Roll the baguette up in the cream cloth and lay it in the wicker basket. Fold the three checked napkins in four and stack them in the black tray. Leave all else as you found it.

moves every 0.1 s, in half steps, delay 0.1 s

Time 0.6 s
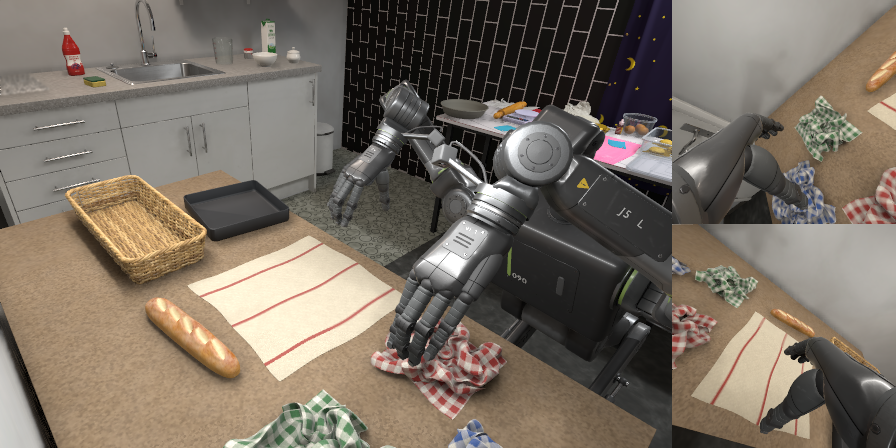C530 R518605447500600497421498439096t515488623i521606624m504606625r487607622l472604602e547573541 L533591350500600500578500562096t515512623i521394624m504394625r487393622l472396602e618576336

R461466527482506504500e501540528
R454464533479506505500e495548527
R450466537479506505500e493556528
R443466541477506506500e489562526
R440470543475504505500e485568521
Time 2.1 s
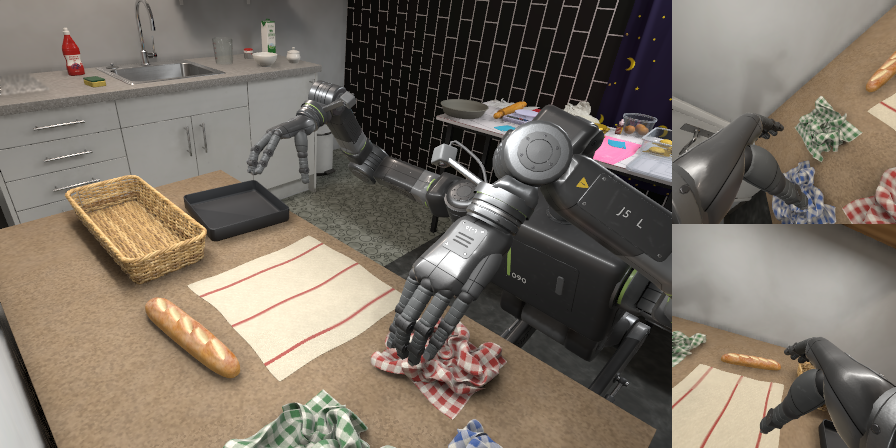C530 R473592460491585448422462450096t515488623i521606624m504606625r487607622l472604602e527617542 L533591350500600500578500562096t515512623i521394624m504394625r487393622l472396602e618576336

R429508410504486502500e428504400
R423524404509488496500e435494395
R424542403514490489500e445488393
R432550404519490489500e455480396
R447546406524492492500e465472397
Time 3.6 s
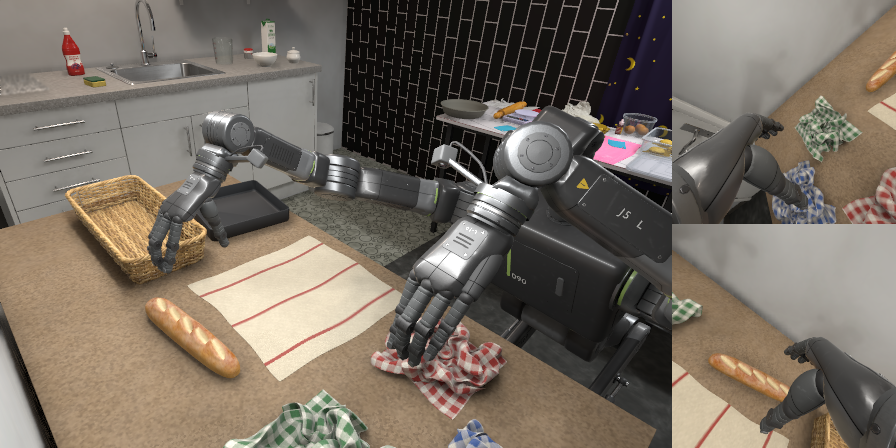C530 R442608409503600492434496425096t515488623i521606624m504606625r487607622l472604602e505599478 L533591350500600500578500562096t515512623i521394624m504394625r487393622l472396602e618576336

R503492490509500505500
R501492494507500504500
R504494497
hold
hold
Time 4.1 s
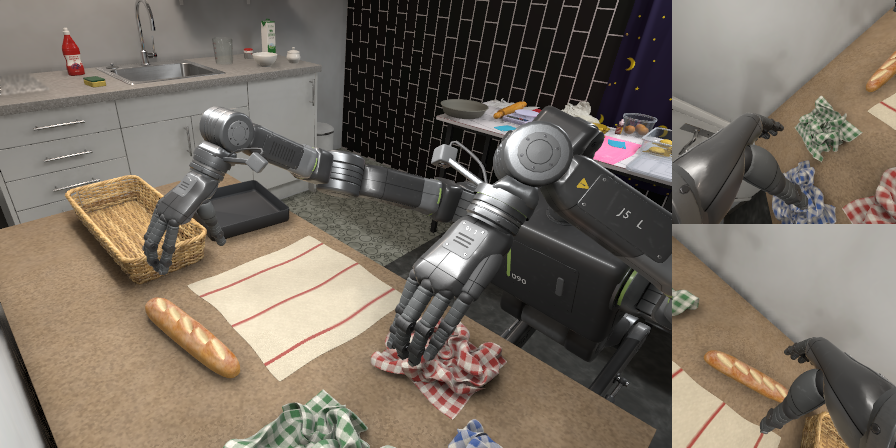C530 R442607407500600500435500424096t515488623i521606624m504606625r487607622l472604602e507595472 L533591350500600500578500562096t515512623i521394624m504394625r487393622l472396602e618576336

hold
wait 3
R506496501
hold
R506496501
hold
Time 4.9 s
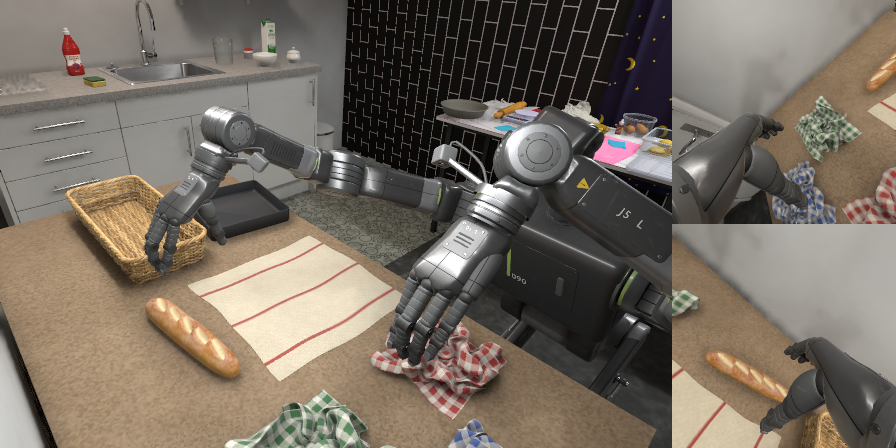C530 R442607407500600500435500424096t515488623i521606624m504606625r487607622l472604602e507595473 L533591350500600500578500562096t515512623i521394624m504394625r487393622l472396602e618576336

hold
R503506495t500502501i500498501m500498500r500498500l500499501
R498518490t500507501i500493501m500492500r500492500l500495503
R497534485t500509501i500491501m500494500l500495503
R494544481500498500500t500510502i500495501m500496500r500493500l500494503
R493550478t500502500i500499500m500498500r500499500l500499500
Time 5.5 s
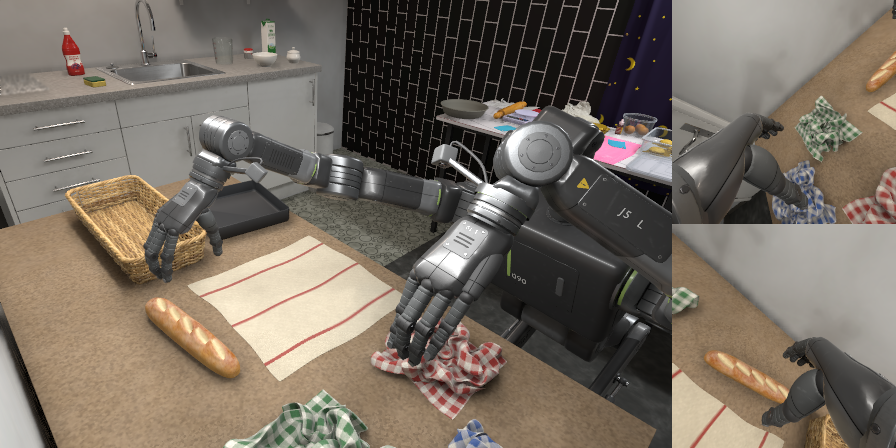C530 R441612405500600500435500424088t515496624i521597626m504600625r488599622l472600605e506597472 L533591350500600500578500562096t515512623i521394624m504394625r487393622l472396602e618576336

R494554481t500502500i500497500m500495500r500497500l500497501
R495556484i500499500m500499500r500497500
R495558488t500517501i500492501m500495500
R497558489500498500500t500500499i500499500m500498500
R497558492t500505500i500498500m500497500
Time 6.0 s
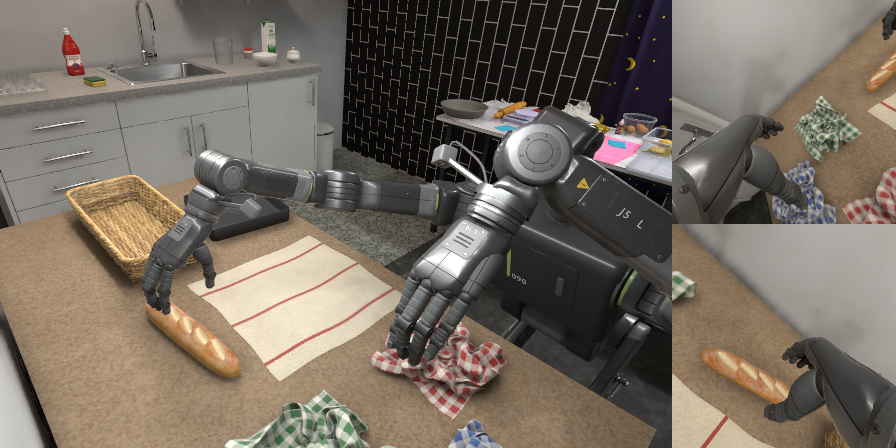C530 R439626400500600500435500424072t515507625i521592626m504595625r488595622l472596606e505605471 L533591350500600500578500562096t515512623i521394624m504394625r487393622l472396602e618576336

R498560495t500492499i500503499m499500500
R499560497m500501500e495530509
R500554500m500501500
R501544498
R503532499
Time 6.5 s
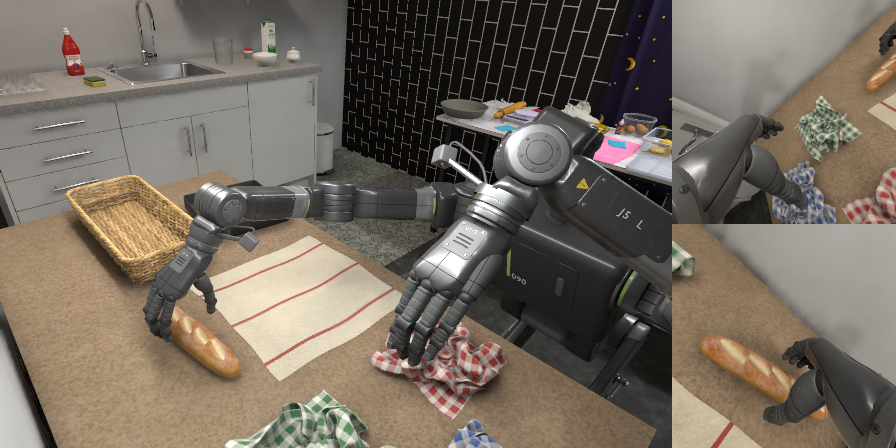C530 R438641399500600500436501423080t515500624i521594625m504595625r488595622l472596606e504613474 L533591350500600500578500562096t515512623i521394624m504394625r487393622l472396602e618576336

R503520499
R504508502
hold
R504498500
hold
hold
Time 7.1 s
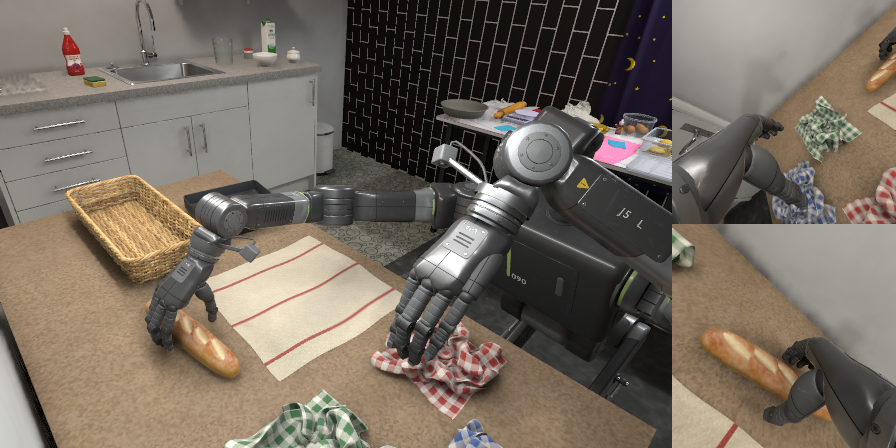C530 R438645399500600500436500423080t515500624i521594625m504595625r488595622l472596606e503616475 L533591350500600500578500562096t515512623i521394624m504394625r487393622l472396602e618576336

Rt500505500i500495500m500495500r500495500l501487503
hold
Rt500505500i500495500m500495500r500495500l500490502
Rt500505500i500495500m500495500r500495500l500494500
Rt500505500i500495500m500495500r500495500l500495500
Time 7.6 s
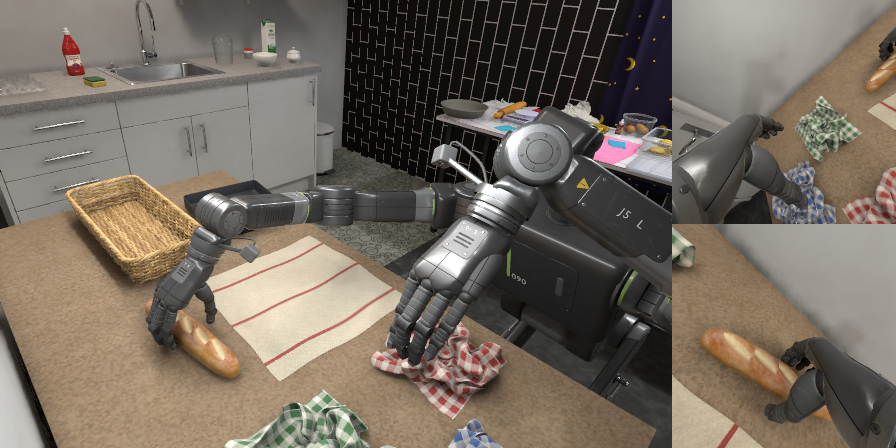C530 R438645399500600500436500423069t515505624i521589625m504589625r488589622l472583609e503616474 L533591350500600500578500562096t515512623i521394624m504394625r487393622l472396602e618576336

Rt500505500i500495500m500495500r500495500l500496500
Rt500505500i500495500m500495500r500495500l500499500
Rt500505500i500495500m500495500r500495500
Rt500504500i500495500m500495500r500495500l500501500
Rt500504500i500495500m500495500r500495500
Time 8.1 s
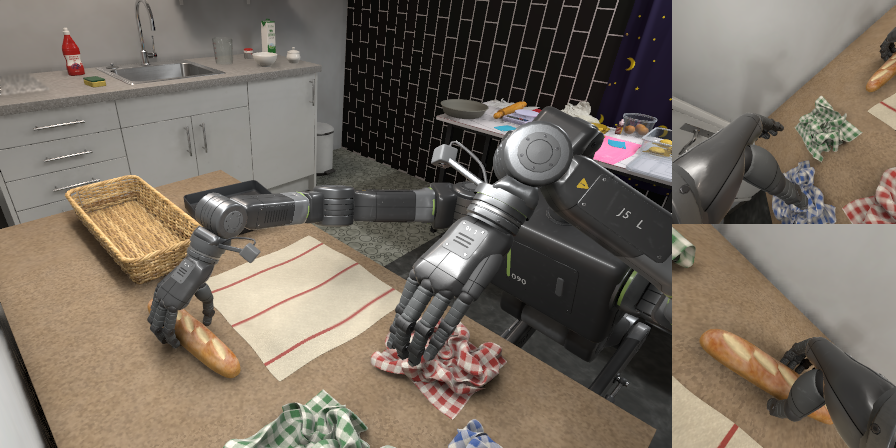C530 R438645399500600500436500423054t515513624i521581625m504581625r488581622l472579609e503616474 L533591350500600500578500562096t515512623i521394624m504394625r487393622l472396602e618576336

Rt500504500i500495500m500495500r500495500
Rt500501500i500499500m500499500r500495500
Rt500507500i500498500r500499500
Rt500513498i500496499m500499499r500499500
Rt500516498i500494499m500497499l500499500
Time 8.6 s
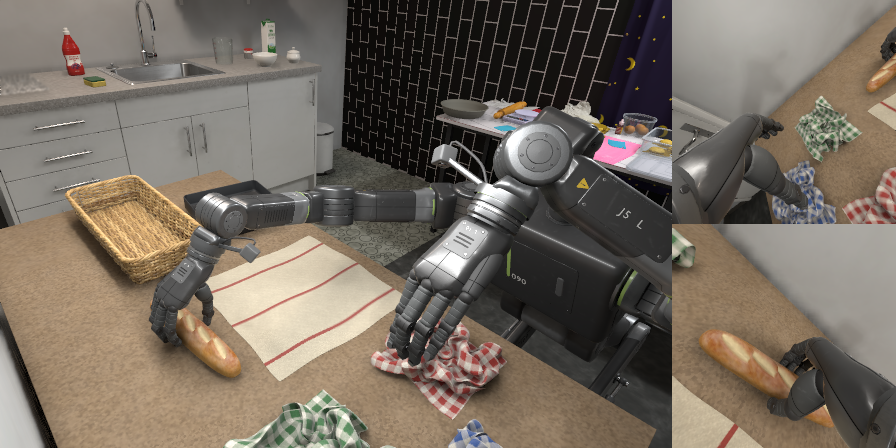C530 R438645399500600500436500423049t515514625i521578626m504579626r488577622l472579609e503616474 L533591350500600500578500562096t515512623i521394624m504394625r487393622l472396602e618576336

Rt500514498
Rt500514498i500491499m500494499r500497499
hold
Rt500514498i500491499
hold
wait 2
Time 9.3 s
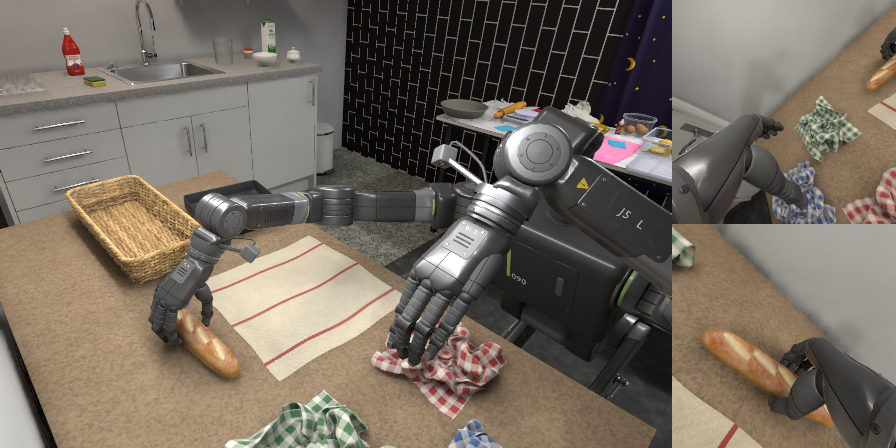C530 R438645399500600500436500423046t516516624i521577625m504577625r487577621l472578609e503616474 L533591350500600500578500562096t515512623i521394624m504394625r487393622l472396602e618576336

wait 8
R504482502
R505466503
R509446505
R514442507
R522450514499502502500
R529462522
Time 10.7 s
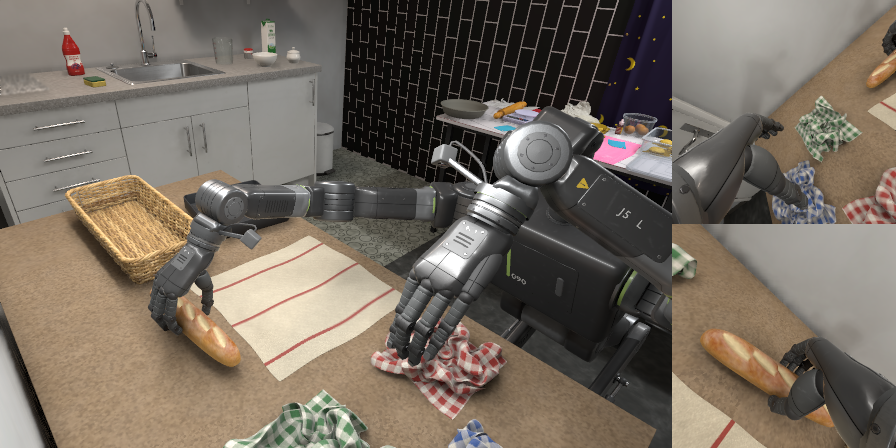C530 R439637400500600500436500423046t516516624i521576625m504577625r487577621l472578609e503612474 L533591350500600500578500562096t515512623i521394624m504394625r487393622l472396602e618576336

R540472532500504500500t499515498
R551474537
R560478544500504500500e501500568
R567480550500504500500
R570482552499504497500
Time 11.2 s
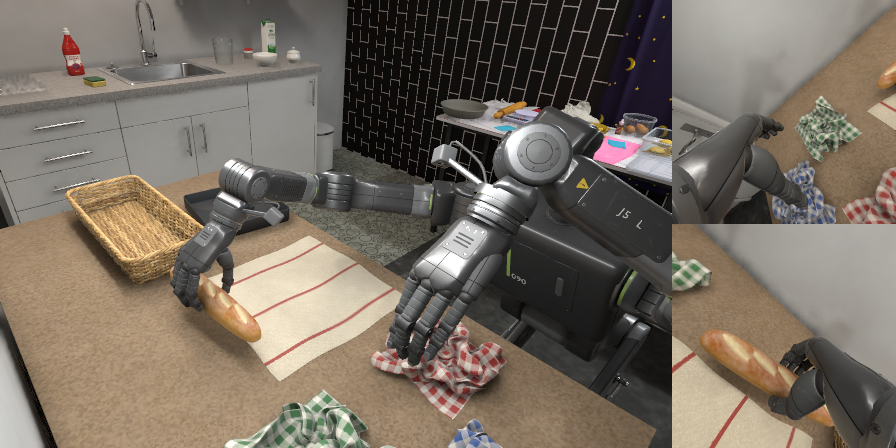C530 R449630408499600500434499425046t515516624i521576625m504577625r487577621l472578609e503612488 L533591350500600500578500562096t515512623i521394624m504394625r487393622l472396602e618576336

R572488553499504497500
R568492551501504498500
R565494549501504498500
R566496547501504498500
R566502547e519502559
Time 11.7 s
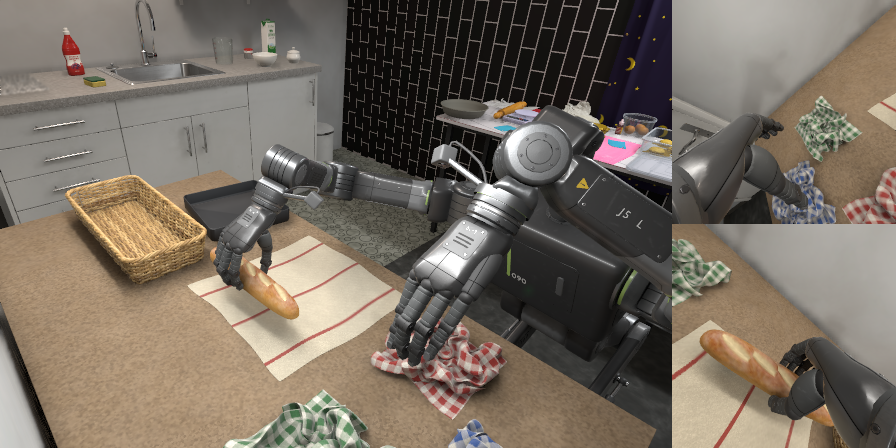C530 R465628421499600499431499428046t515516624i521576625m504577625r487577621l472578609e506614505 L533591350500600500578500562096t515512623i521394624m504394625r487393622l472396602e618576336

R569506549500504500500e523500561
R568508551
R568510551501504498500
R563514548501504498500
R559516544501504498500
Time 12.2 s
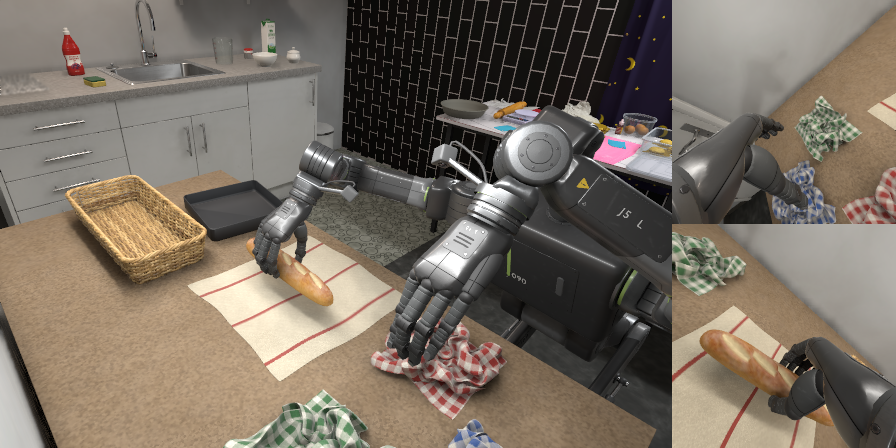C530 R481630433499600499429499430046t515516624i521576625m504577625r487577621l472578609e512614521 L533591350500600500578500562096t515512623i521394624m504394625r487393622l472396602e618576336

R554520539
R546522533501502498500
R536528525501504498500
R527536518
R519542512500500500500
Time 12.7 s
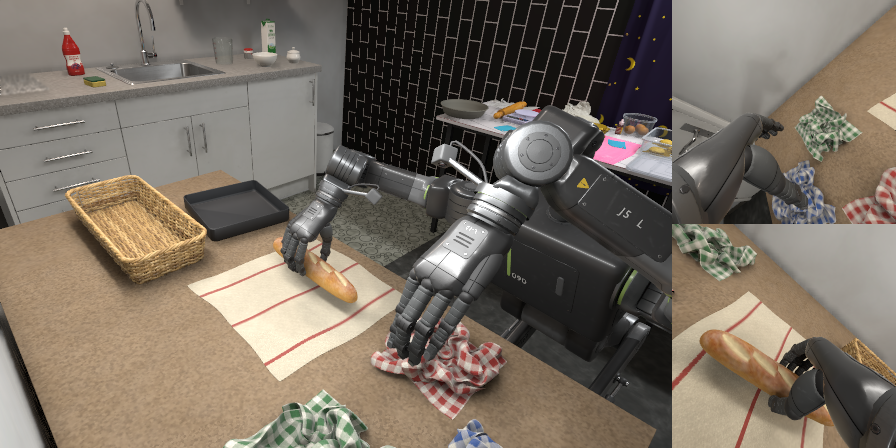C530 R492636442500600500426500432046t515516624i521576625m504577625r487577621l472578609e519616532 L533591350500600500578500562096t515512623i521394624m504394625r487393622l472396602e618576336

R514538507
R509526505
R505512503
hold
R503498499
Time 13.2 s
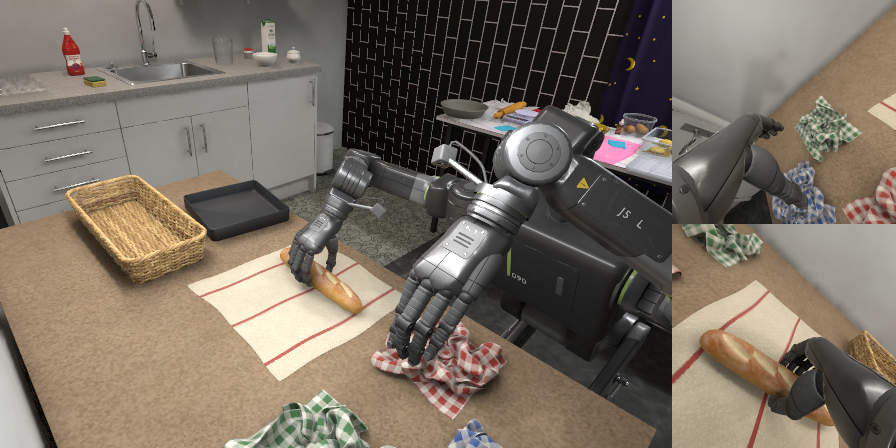C530 R495645444500600500426500432046t515516624i521576625m504577625r487577621l472578609e522617537 L533591350500600500578500562096t515512623i521394624m504394625r487393622l472396602e618576336

hold
hold
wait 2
R500496500
hold
hold
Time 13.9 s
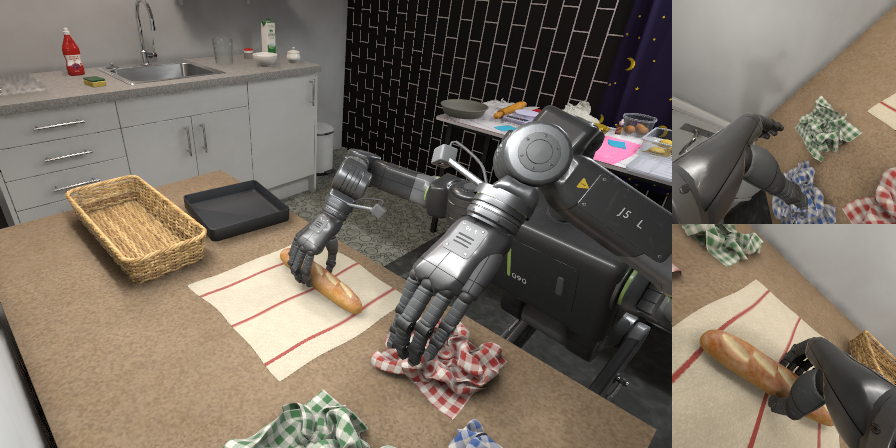C530 R495645444500600500426500432046t515516624i521576625m504577625r487577621l472578609e522617537 L533591350500600500578500562096t515512623i521394624m504394625r487393622l472396602e618576336

hold
R503498499t500508499i500496500m500498500r500499500
Rt500501500i500499500m500499500r500499500
Rt500499500i500501500m500501500r500501500l500501500
Rt500499500i500502500m500502500r500502500l500502500
R502500501t500499500i500502500m500503500r500503500l500503500
Rt500498500i500503500m500503500r500503500l500504500
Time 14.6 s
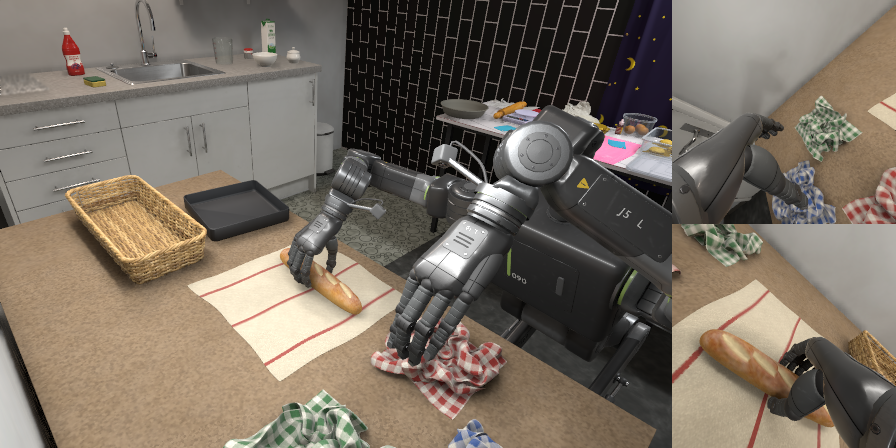C530 R495645444500600500426500432050t515514625i521578626m504579625r487578621l472579609e522617537 L533591350500600500578500562096t515512623i521394624m504394625r487393622l472396602e618576336

Rt500492500i500508500m500508500r500508500l500509500
R503496499t500491500i500510500m500509500r500510500l501508500
Ri500507500
Rl500502499
hold
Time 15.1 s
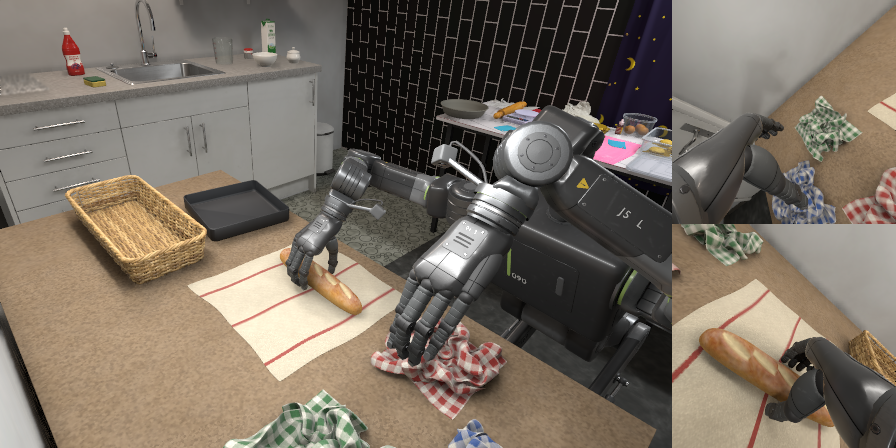C530 R495645444500600500426500432069t515505625i521589626m504589625r487589621l473589609e522617537 L533591350500600500578500562096t515512623i521394624m504394625r487393622l472396602e618576336

hold
hold
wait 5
R503492499 L505490503
R504476502499500502500e501488498 L507476504499500502500e490502502
R505458503e503476499 L509456505e484498505
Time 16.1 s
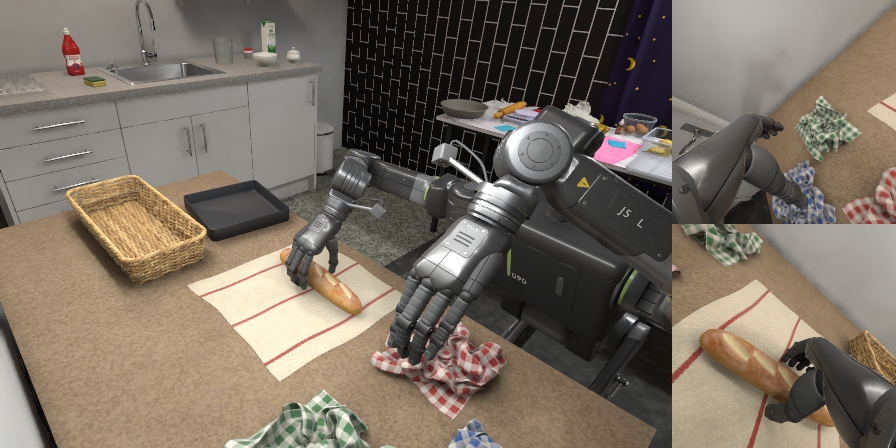C530 R495644444500600500426500432070t515504625i521589626m504589625r487590621l473588610e522617537 L533590350500600500578500562096t515512623i521394624m504394625r487393622l472396602e618576336

R505442503e503468495 L510442503499500502500e478492511
R504442500499500502500e502464492 L508440502e483482516
R503446499e504464493 L504448502e486476518
R503450499e505462494 L501454498e493472519
R500452500e505460494 L501454498e494470520
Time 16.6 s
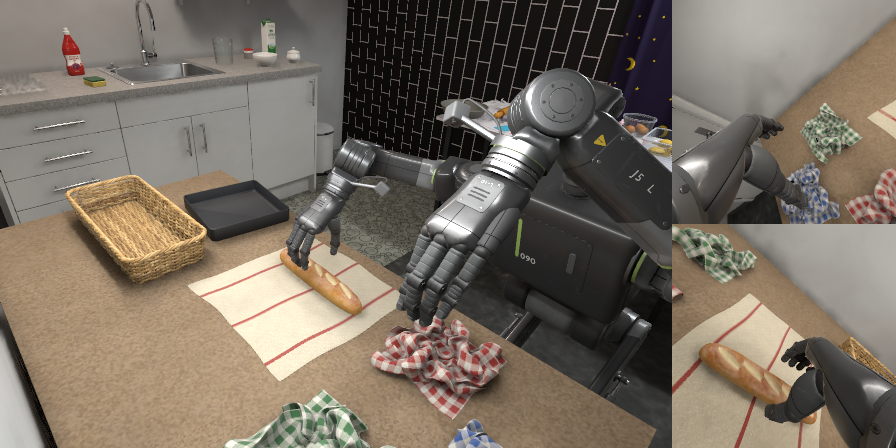C530 R495631444499600499426498432070t515504625i521589626m504589625r487590621l473588610e523610536 L534576351499600499578501562096t515512623i521394624m504394625r487393622l472396602e615572339

R501454498e505462494 L501456498e495470518
R501454498e505464494 L501456498e494472520
R504454497500500500500e505466491 L499456497e492472520
R501458498e505470491 L500460496e490476520
R501468498501500498500e505476491 L499470497500500500500e488486519
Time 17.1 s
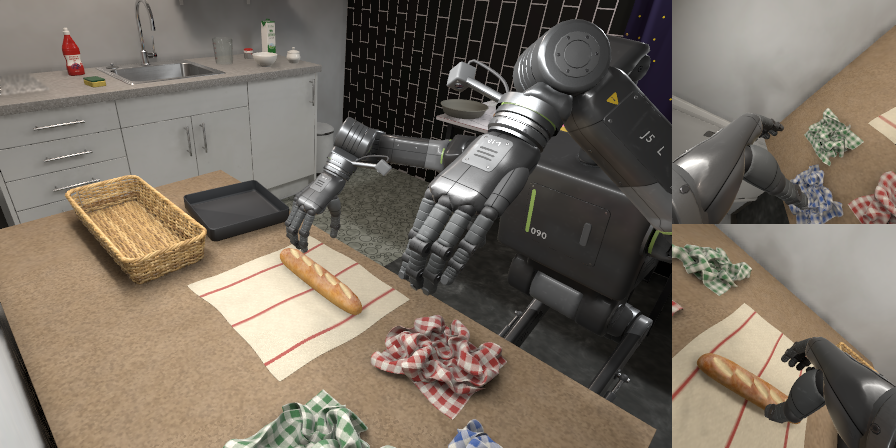C530 R495620444499600499426498432070t515504625i521589626m504589625r487590621l473588610e524600535 L534565351499600499578501562096t515512623i521394624m504394625r487393622l472396602e613565343

Re506486492 L500484496e488498514
R501494498503500499500 L499496497501500498500e487506511
L501502498
hold
hold
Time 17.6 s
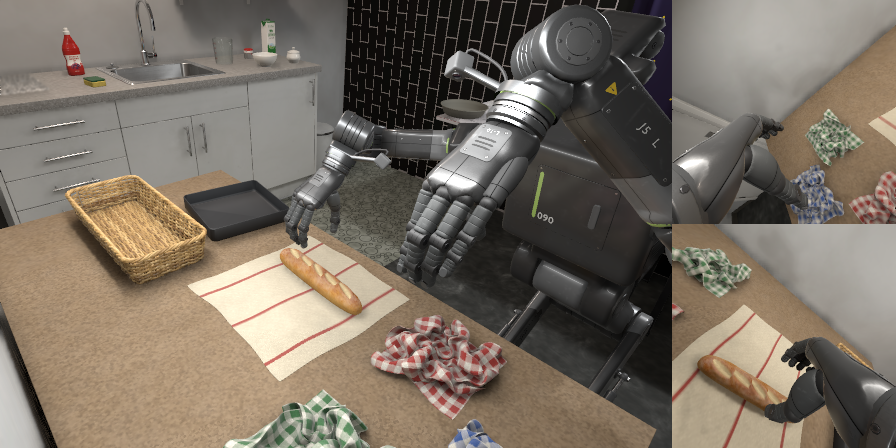C530 R495618444500600500426500432070t515504625i521589626m504589625r487590621l473588610e525597533 L533564350501600500578499562096t515512623i521394624m504394625r487393622l472396602e611564346

hold
hold
B500496500
B499488501
B498478503
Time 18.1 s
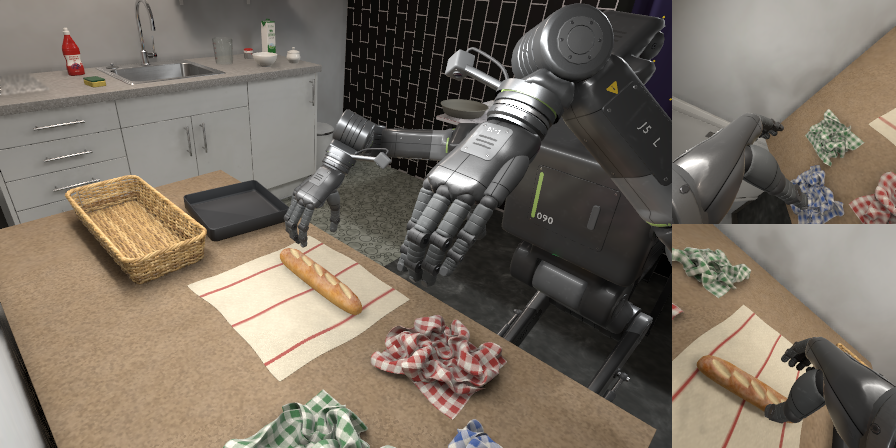C530 R494617444500600500426500432070t515504625i521589626m504589625r487590621l473588610e525597534 L533563350500600500578500562096t515512623i521394624m504394625r487393622l472396602e611564347

B497469504
B497460504
B496453504
B495447505
B495443506
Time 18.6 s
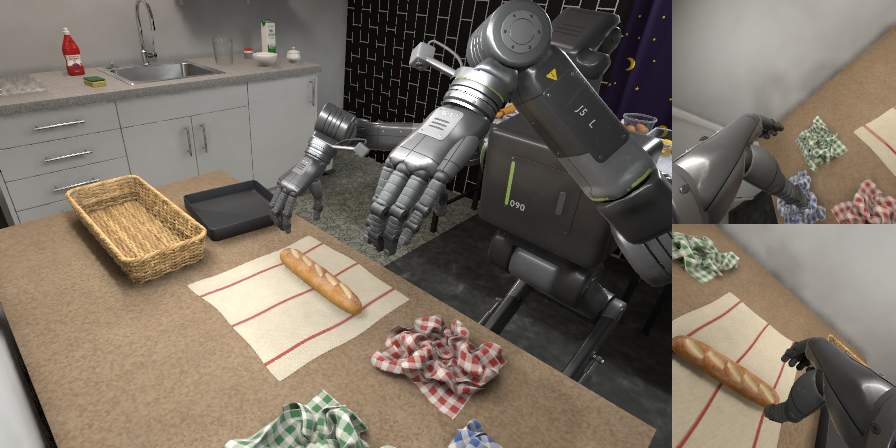C530 R484617459500600500427500431070t515504625i521589626m504589625r487590621l473588610e514597547 L523563366500600500577500563096t515512623i521394624m504394625r487393622l472396602e602564361

B495438507
B495437507
B495436507
B495437506
B496440506
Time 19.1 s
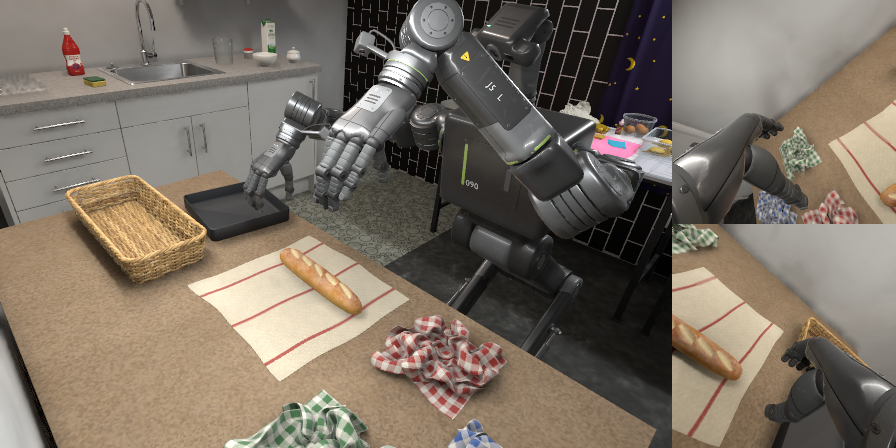C530 R465618482500600500429500430070t515504625i521589626m504589625r487590621l473588610e495597570 L507563390501600500576500565096t515512623i521394624m504394625r487393622l472396602e587564387

B496445506
B496449506
B496456505
B497464504
B498473502
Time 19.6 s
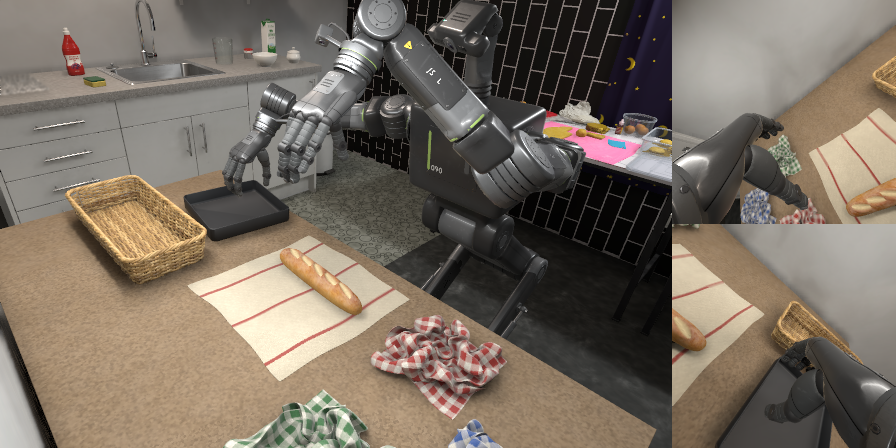C530 R449618501500600500430500428070t515504625i521589626m504589625r487590621l473588610e476597590 L493563410501600500574500567096t515512623i521394624m504394625r487393622l472396602e573564409

B498482502
B499491501
hold
hold
R502498501
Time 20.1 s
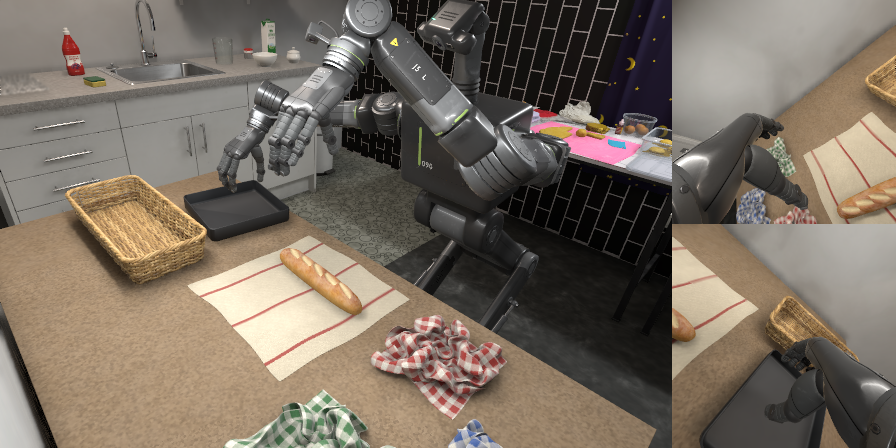C530 R446617505500600500431500428070t515504625i521589626m504589625r487590621l473588610e470597596 L490563414500600500574500567096t515512623i521394624m504394625r487393622l472396602e568564415

hold
hold
hold
hold
hold
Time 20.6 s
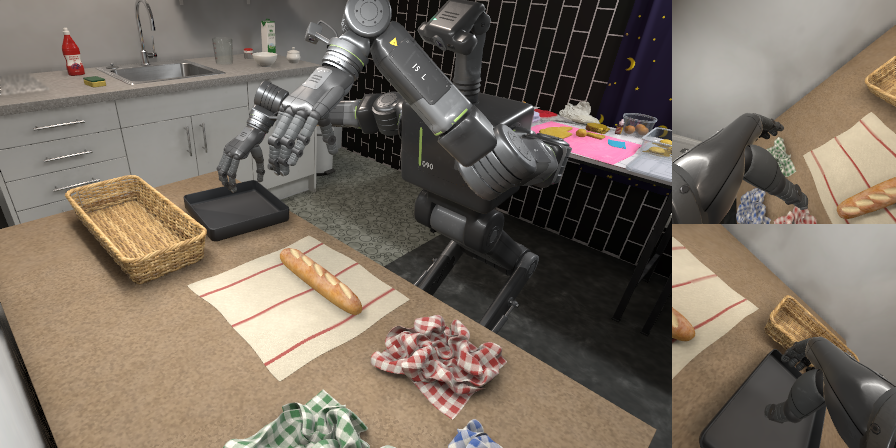C530 R446618505500600500431500428070t515504625i521589626m504589625r487590621l473588610e471597596 L490563414501600500574500567096t515512623i521394624m504394625r487393622l472396602e568564415

R512498495500496500500t500504500i500496500m500496500r500495500l500499500 L514508503500504500500t500496501i500504501m500504500r500505500l500503502e515504488
R522498491500492500500t500509500i500491500m500490500r500490500l500493500 L528518507500508500500t500490501i500510501m500510500r500510500l500507504e528506476
R537498485500488500500t500511500i500489500m500488500r500488500l499492499 L542532510500514500500t500489501i500512501m500512500r500512500l500509504e550512460
R546498481500484500500t500511500i500489500m500488500r500488500 L552540513500518500500t500487500i500512500m500512500r500512500l501509504e563510456
R549502478500482500500t500510500i500490500m500493500r500495500l499493499 L558554514500520500500t500488500i500511500m500512500r500512500l501508503e571518453
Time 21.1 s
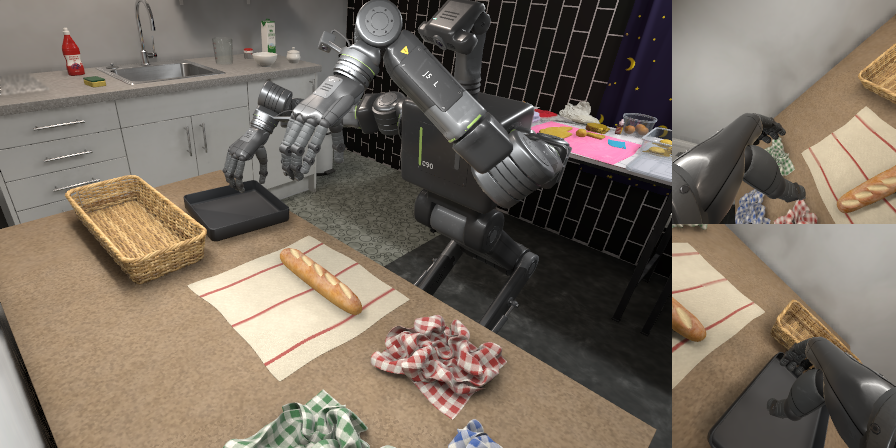C530 R450618503500600500435500424051t515513625i521579626m504578625r487579621l473579610e471597596 L495568416500600499579500562080t515501624i521406626m504405625r488405622l472404607e573565411

R549500478500480500500t500508500i500494500m500495500r500495500l500495500 L559552517502522501500t500488500i500511500m500512500r500512500l500509502
R551506479500480500500t500503500i500496500m500496500r500496500 L558560519503522499500t500487500i500511500m500512500r500512500l500512501
R549506478500478500500t500501500i500497500m500498500 L556560518503524499500t500489500i500511500m500512500r500512500l500513500
R547508479500478500500t500509498i500494499m500497499 L554560517500524500500t500490500i500511500m500511500r500511500l500512500
R546508481500478500500t500502500i500500499m500499500 L553562516500524500500t500497500i500506500m500505500r500505500l500505500
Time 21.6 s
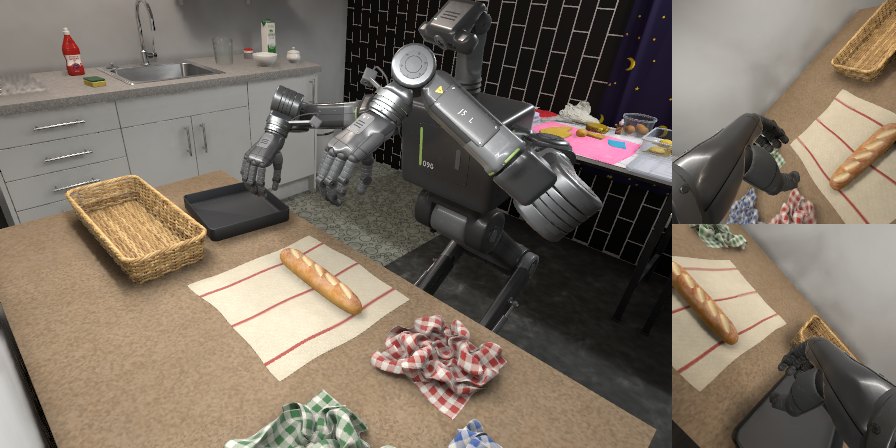C530 R462619498500600500449500414033t515522625i521569626m504571625r487571621l472573609e470599593 L509582420500600500589500546043t515482624i521424626m504424625r488424622l473422609e589574401

R545510483500480500500i500502500 L550562517502522501500t500498500i500503500m500503500r500503500l500503500
R543510482500480500500m500501500 L548562516503522499500t500501500i500502500m500501500
R539512482500480500500 L545564517501522498500t500494499i500505499m500503499
R536514482500480500500 L542564515500524500500t500498500i500501500m500501500
R534516486500480500500 L539566516500524500500t500495500i500501500m500501500
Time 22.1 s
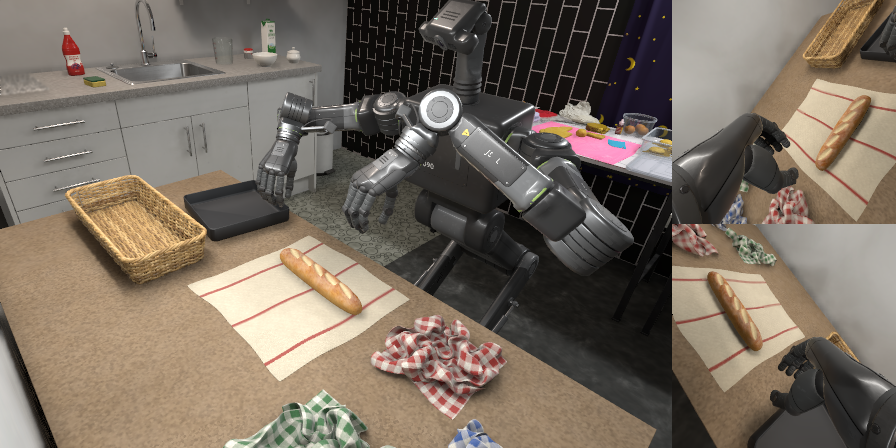C530 R472622493500600500465500406032t515524625i521570625m504570625r487571621l472573609e469602589 L520598424500600500596500528031t515477624i521432625m504430625r488429622l473427609e603586397

R534518486500478500500 L538566517500524500500t500501500i500498500m500499500
R531516487500478500500 L536566518500522500500t500501500
R529518488500480500500 L531568518502522501500
R528518490500480500500 L529570517502522501500i500499500
R526522489500480500500 L527570518500520500500
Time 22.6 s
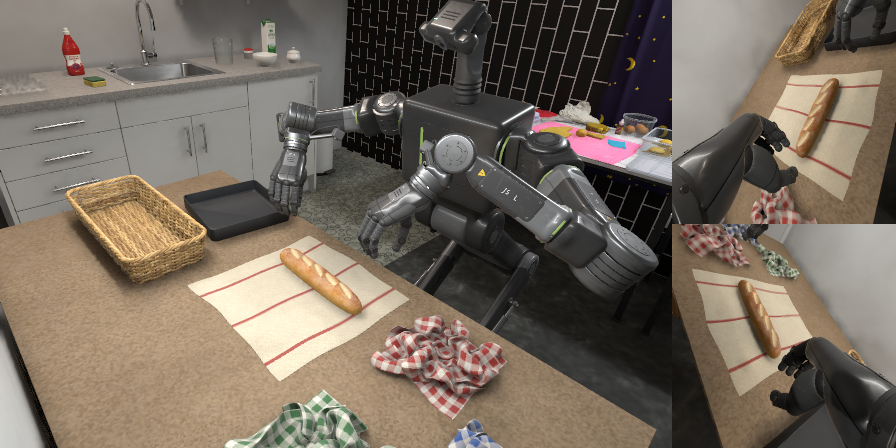C530 R479627490500600500482500402032t515524625i521570625m504571625r487571621l472573609e468605586 L528615428500600500600500509032t515477624i521430625m504429625r488429622l473427609e616596396

R525528490500484500500 L525570517500514500500
R522536491500488500500 L522572518501512498500
R520544492498490499500 L521574515500510500500
R517550493500490500500 L520572515500510500500
R515550497500492500500 L518568514500508500500
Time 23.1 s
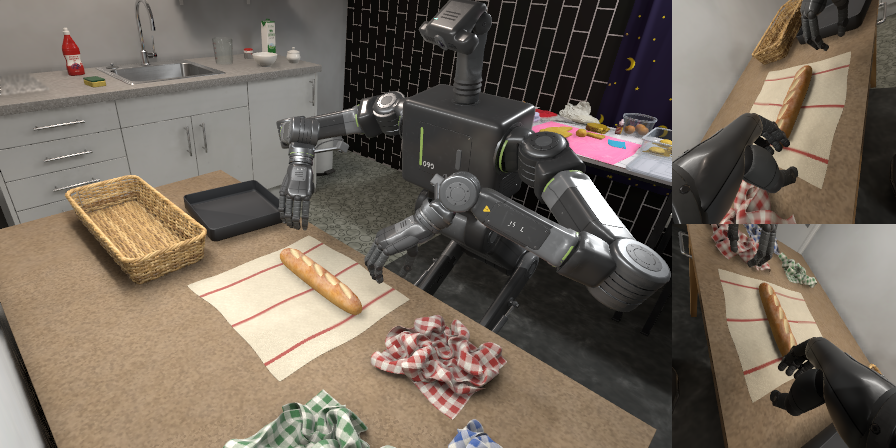C530 R485636488500600500494500400032t515524625i521570625m504571625r487571621l472573609e469609585 L534633432500600500600500497032t515477624i521430625m504429625r488429622l473427609e626605398

R511544497499494502500 L512558511500506500500
R507534499500496500500 L510542507500504500500
R505522498500496500500 L506528505
L504514505500502500500
R502502501
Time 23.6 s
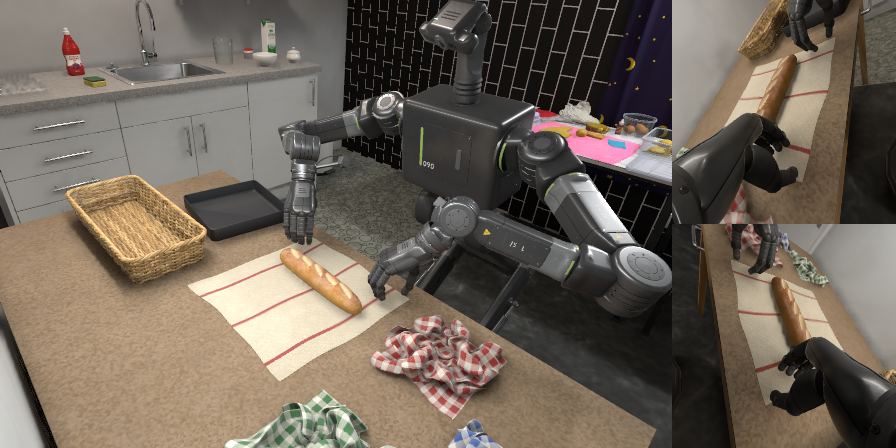C530 R487645487500600501499501400032t515524625i521570625m504571625r487571621l472573609e471613586 L536645434500600500600500493032t515477624i521430625m504429625r488429622l473427609e631610400

L502498501
hold
hold
R502498501
hold
L502496501
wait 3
R502500501
R502502501 L502502501
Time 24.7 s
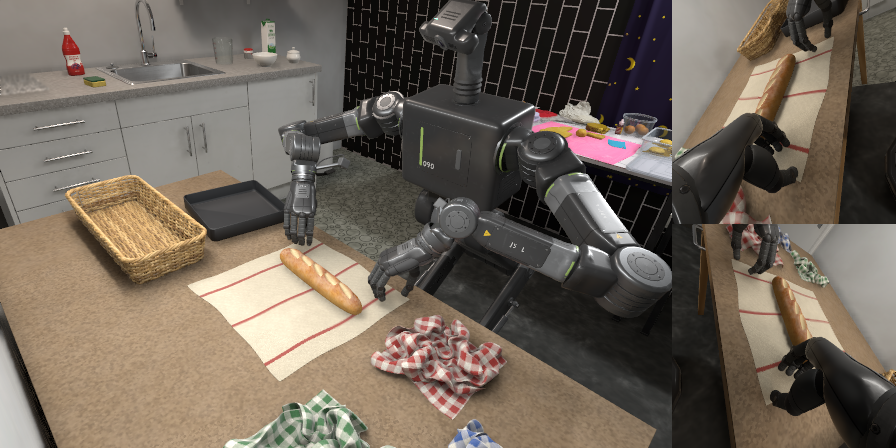C530 R487645487500600500499500400032t515524625i521570625m504571625r487571621l472573609e471614586 L536645434500600500600500492032t515477624i521430625m504429625r488429622l473427609e631610400

R502504501 L502504501
R502504501 L502506501
R502506501 L502506501
R502506501 L502506501
R502506501 L502506501
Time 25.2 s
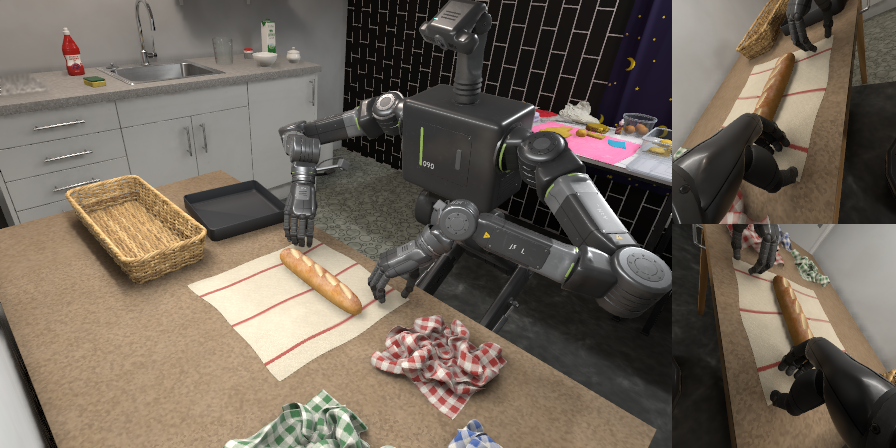C530 R487647487500600500499500400032t515524625i521570625m504571625r487571621l472573609e471614586 L536647434500600500600500492032t515477624i521430625m504429625r488429622l473427609e631610401

R501504503 L501506503
R501506503 L501506503
L502508501
Rt500499500
Lt500499500
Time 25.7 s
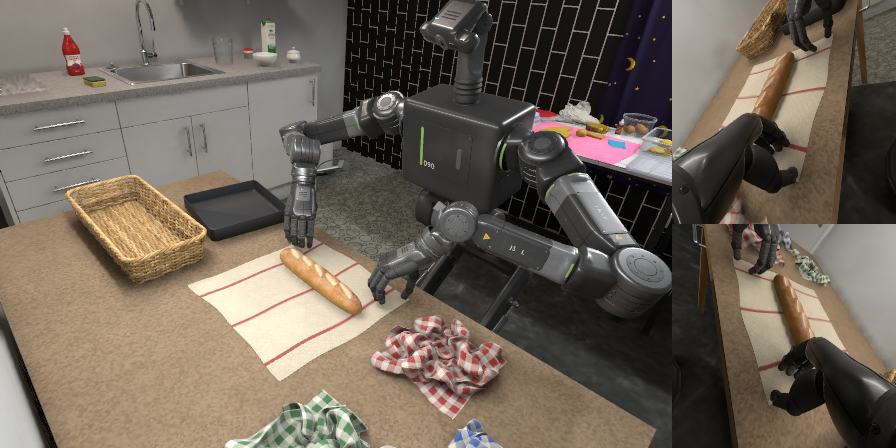C530 R487647487500600500499500400032t515524624i521571625m504571625r487571621l472573609e471614586 L536647434500600500600500492032t515477624i521430625m504429625r488429622l473427609e631611401

Lr500502500l500502500
Rt500498500 Lt501495499i500502500m500501500r500505500l500505500
Lt501491498i500504499
Rt500502500i500497500m500498500r500497500l500497500 Lt501487498i500506499m500503500
R501504498t500504500i500495500m500496500r500495500l500495500 L499506502t502479494i500511497m500506498
R500504496m500496500r500495500l500495500 L499504502t503472489i500517495m500509497r500501500l500502500
R501504494500500500500t500505500i500494500m500496500r500495500l500495500 L497504501t502478490i500517495m500509497r500503500l500503500
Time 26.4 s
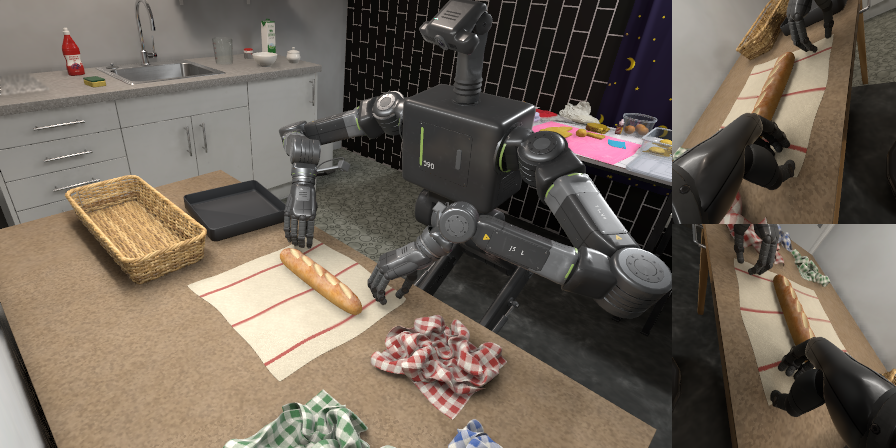C530 R487647487500600500499500400031t515524624i521570626m504569625r487568622l472571609e471614586 L536648434499600500600501492016t516463621i521433624m504432624r488434622l473432609e631611401

R501504494t500501500i500494500m500496501r500495500l500495500 L496502500t501487495m500507499r500504500l500504500
R500498500i500493499m500496500r500495500l500495500 L500498500t498519508i500492503m500496503r500502500l500502500
Ri500492499m500495500r500495500l500495500 Lt499514508i500496503m500499503r500505500l500505500
Ri500493500m500494500r500495500l500495500 Lt499510506m500500503r500505500l500505500
Rm500495500r500495500l500494500 Lt499501502i500499502m500502502r500505500l500505500
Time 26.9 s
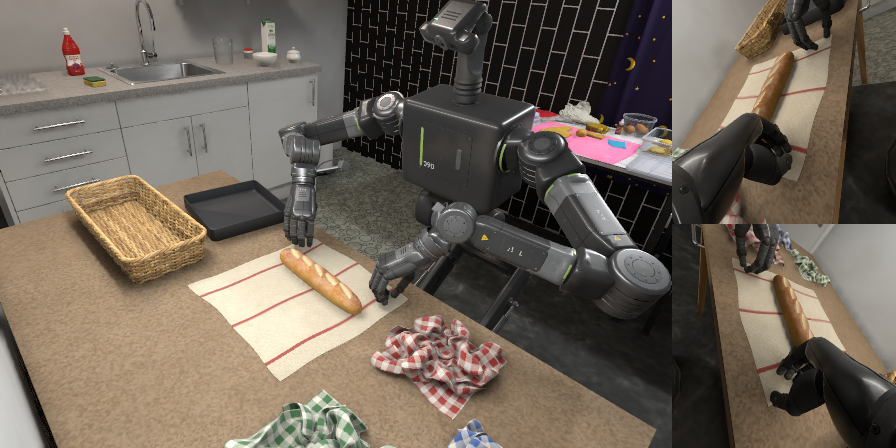C530 R487647486500600500499500400023t515523625i521561625m504562625r487560622l472563609e471615585 L535648434500600500600500492006t516461622i521441623m504439624r488438622l472436609e631611401

Ri500495500m500494500r500495500l500494500 Lt499499501i500501501m500503501r500505500l500505500
Ri500493500m500494500r500495500l501494500 Lt500498501i500503501m500504501r500505500l500505500
R502502501i500493500m500494500r500495500l501494500 Lt500497500i500504500m500505500r500505500l500505500
R502504501i500492498m500494500r500495500l500494500 Lt500495500i500505500m500501500r500505500l500505500
R502506501m500494500r500495500 Lt500494500i500505500r500505500l500505500
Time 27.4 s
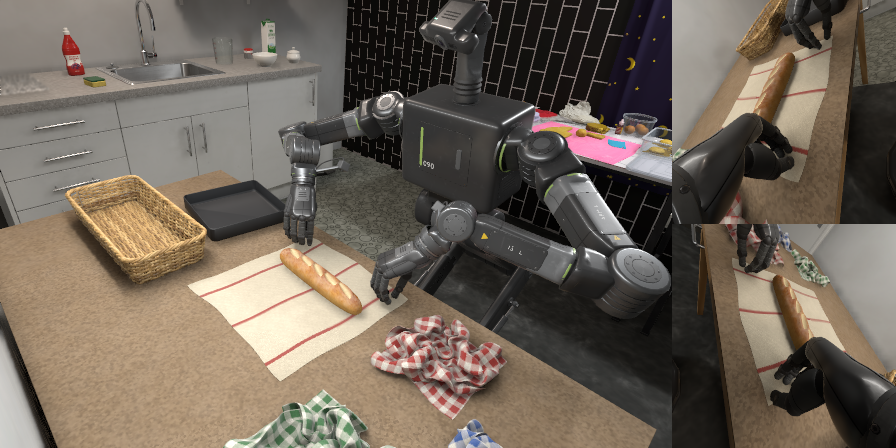C530 R487647486500600500499500400014t515524625i521553626m504553626r487552622l473553610e471615585 L535647434500600500600500492002t515460625i521443625m504442626r488447622l472445609e630611401

Rt501512498i499495498m501497498 L504506500i500505500r500505500l501505500
Rt502526493i499490496m501494496 Lt499495499i500506499
Rt504535487i498485493m501491495 Lt500491497i499508498m500505499r500501500l501500500
Rt504532486i498486493m501492496 Lt502478491i498514494m500508497l500500499
Rt504528487i497484491m501493497 Lt505467484i498521491m501511496
